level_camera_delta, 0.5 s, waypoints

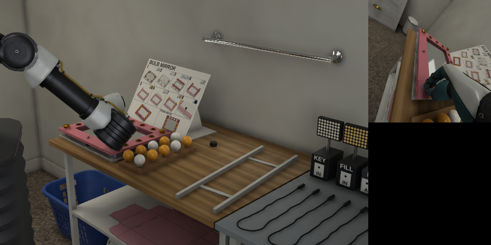R -278 711 1764, 8 99 9, -31 -6 95, 0, tips 15 42 124, 24 51 125, 6 51 125, -10 40 62, -21 39 56. Base. Camera 779, 0 34 94, 100 1 0

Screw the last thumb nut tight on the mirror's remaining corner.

R509464503495500505501t501504499i499498499m499498499r500501499l500501500 B500500500
